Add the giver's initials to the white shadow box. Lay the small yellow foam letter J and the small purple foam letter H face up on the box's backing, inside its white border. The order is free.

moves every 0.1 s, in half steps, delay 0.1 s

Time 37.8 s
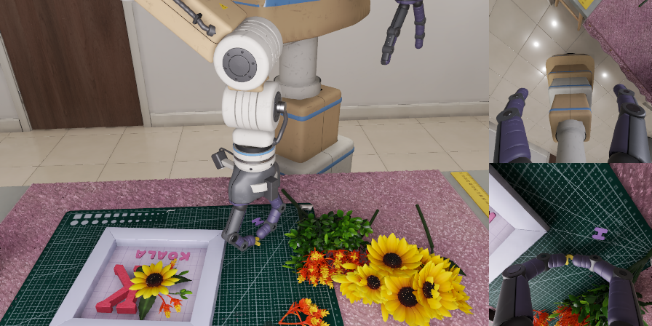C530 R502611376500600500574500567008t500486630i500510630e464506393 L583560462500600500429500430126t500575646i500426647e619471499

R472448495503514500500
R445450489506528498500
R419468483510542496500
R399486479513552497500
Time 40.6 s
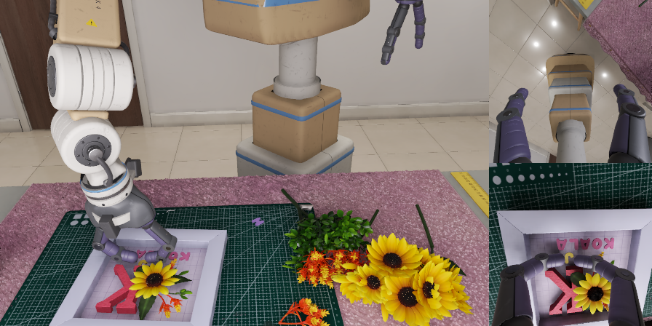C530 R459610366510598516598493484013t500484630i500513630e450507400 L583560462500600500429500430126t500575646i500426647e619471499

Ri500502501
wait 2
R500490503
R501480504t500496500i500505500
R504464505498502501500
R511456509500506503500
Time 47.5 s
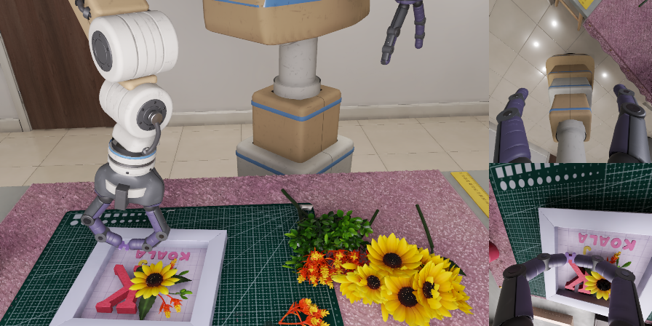C530 R453604366476597502597524491010t500487630i500513630e447504402 L583560462500600500429500430126t500575646i500426647e619471499

R500522503
R500514503
R500508503
Rt500501500i500499500
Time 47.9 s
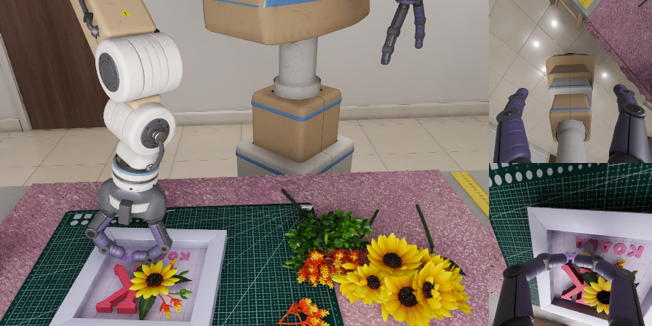C530 R453609366476597502597524491010t500487630i500513630e449506400 L583560462500600500429500430126t500575646i500426647e619471499

Rt500499500i500501500
Rt500497500i500503500
hold
hold
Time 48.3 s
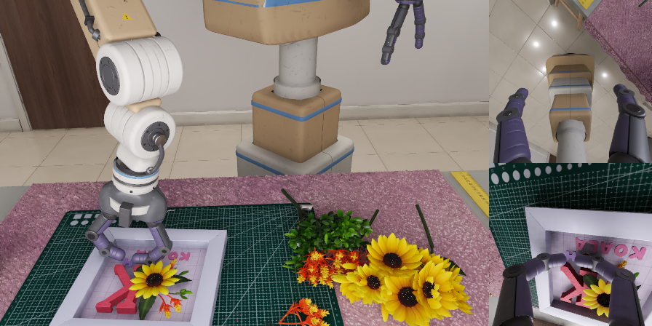C530 R453610366476597502597524491011t500486630i500514630e450506400 L583560462500600500429500430126t500575646i500426647e619471499

Rt500499500
hold
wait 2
R500484503
R500472503t500494500i500506500
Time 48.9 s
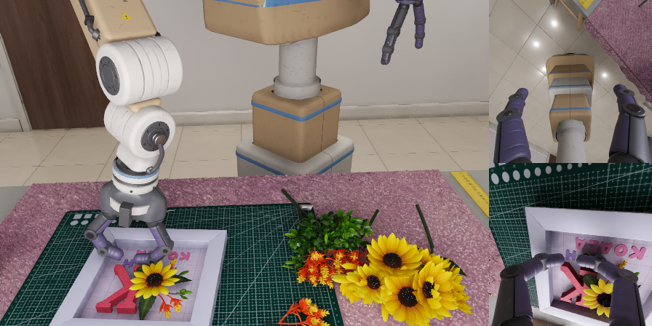C530 R453610366476597502597524491016t500484630i500516630e450506400 L583560462500600500429500430126t500575646i500426647e619471499

R500458503t500483501i500518502
R501448504t500481508i500525515
R501450507t500471515i500536516
R504462510t500467513i500539511
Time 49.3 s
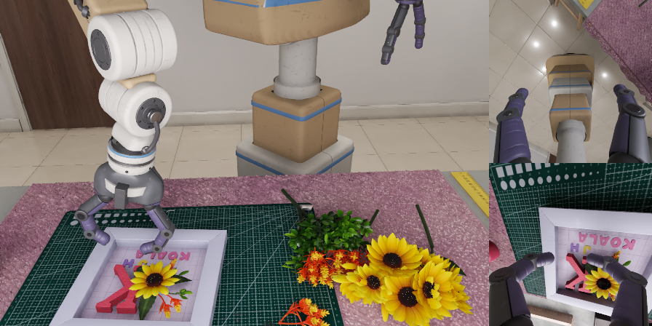C530 R453601366476597502597524491054t500466636i500536640e446504402 L583560462500600500429500430126t500575646i500426647e619471499

R503468513502500499500t500466507i500532503
R503468513t500478502
R502466511t500488500
R503468513499500498500
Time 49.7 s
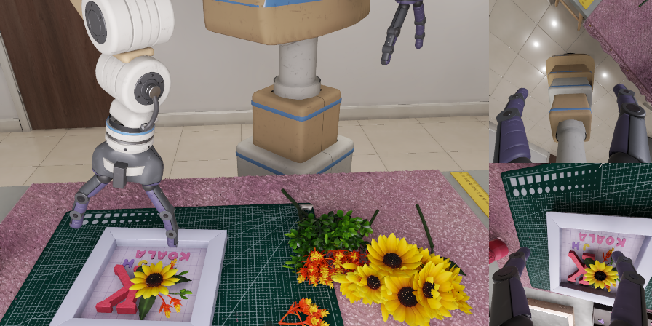C530 R454595368477597502597523492126t500428647i500574647e443503405 L583560462500600500429500430126t500575646i500426647e619471499

R503468513
R505472517e490494506
R507474520502500499500e495480504 Le496500498
R507474523500500497500e494474505 Le495500497
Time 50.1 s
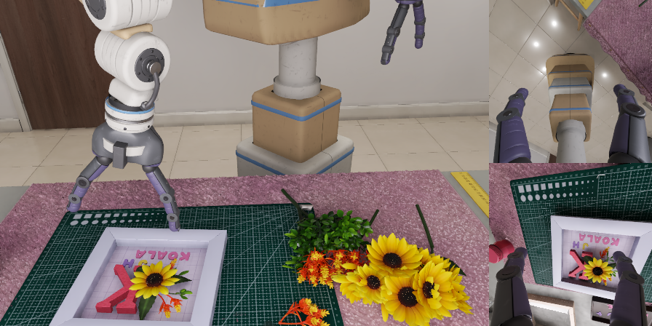C530 R454590371478597501597522491126t500425646i500574647e441502407 L583560462500600500429500430126t500575646i500426647e619471499

R508474527e491474508 Le494500500
R508472527500500497500e491478511
R507474526500500497500e491480511
R508476525500500497500e491480511
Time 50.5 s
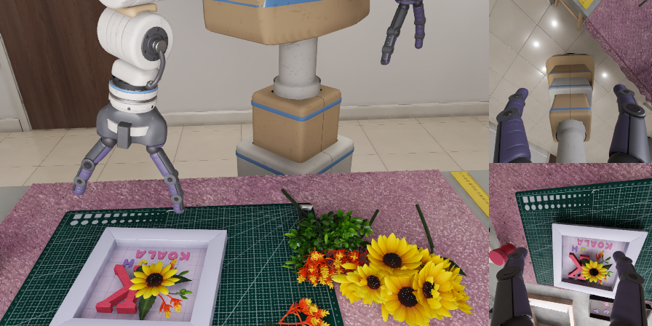C530 R456585375479598501597521491126t500425646i500574647e438497409 L583560462500600500429500430126t500575646i500426647e619471499

R510476526500500497500e491482511
R509476532500500494500e489478515
R510478536e492468515
R508486527e497476508
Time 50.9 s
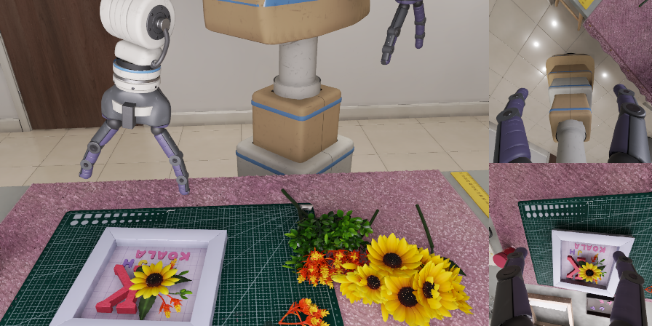C530 R458581381482598501598518491126t500425646i500574647e436492412 L583560462500600500429500430126t500575646i500426647e619471499

R505492514502500499500e501492502
Re500500500
R500498503
hold
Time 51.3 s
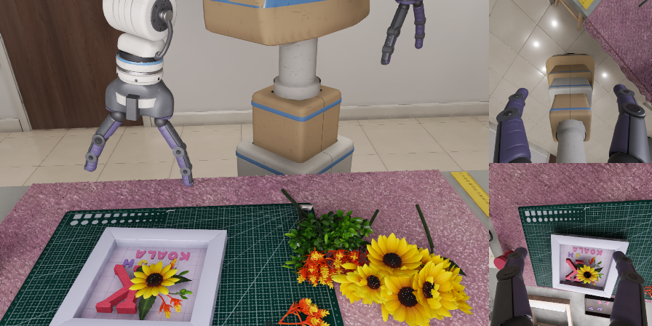C530 R459580383483599502598517492126t500425646i500574647e436489413 L583560462500600500429500430126t500575646i500426647e619471499

hold
hold
hold
hold
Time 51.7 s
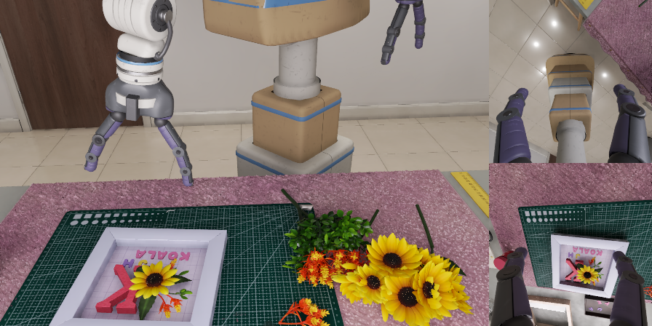C530 R459580383483599502598517492126t500425646i500574647e436489413 L583560462500600500429500430126t500575646i500426647e619471499

hold
hold
hold
hold
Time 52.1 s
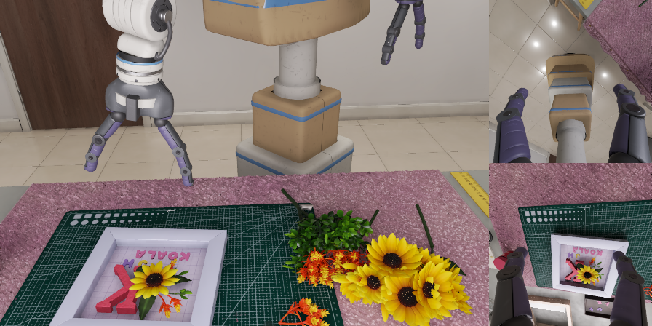C530 R459580383483599502598517492126t500425646i500574647e436489413 L583560462500600500429500430126t500575646i500426647e619471499

done
